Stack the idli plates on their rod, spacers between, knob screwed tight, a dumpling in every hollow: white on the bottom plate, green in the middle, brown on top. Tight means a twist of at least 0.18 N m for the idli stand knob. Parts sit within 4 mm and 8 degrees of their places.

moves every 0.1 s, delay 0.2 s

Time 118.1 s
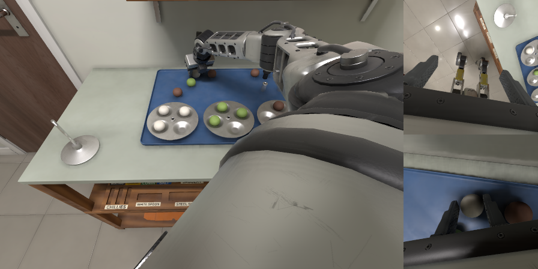C553 R492616429479585549592500538043e544549346 L402516276500600500563500578110e417474206 E449552

R500500500500500500497
hold
hold
R500500500500500500497
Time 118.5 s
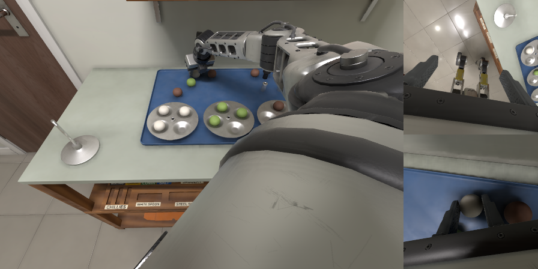C553 R492616429479585549592500538039e545549346 L402516276500600500563500578110e417474206 E449552

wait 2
R500490498500500499497
R499479493500499499500
R497472481500495500500
R495472468500490500500
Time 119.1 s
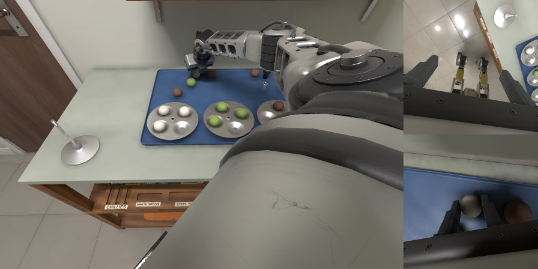C553 R492615429480585549592500538036e545548346 L402516276500600500563500578110e417474206 E449552

R494479457500486500497
R493486451500484500500
R493492449500483500500
R492495448499483500500
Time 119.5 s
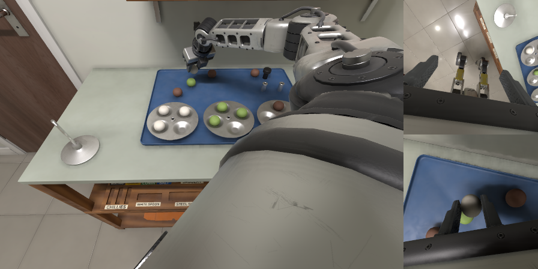C553 R490604416474585547587499550035e558541345 L402516276500600500563500578110e417474206 E449552

R492498448499482500500
R492499448499482500500
R493500448499482500500
R493501448500482500497
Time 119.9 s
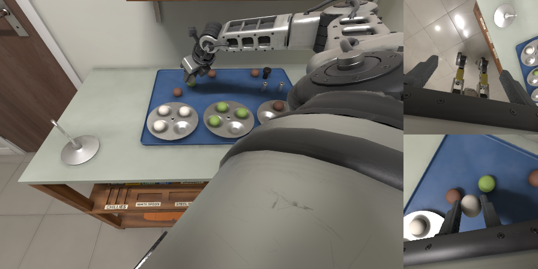C553 R487601394463585539571499570034e569536340 L402516276500600500563500578110e417474206 E449552

R493502449500482500500
R493503451499482500500
R494504453499483500500
R494505456499483500500
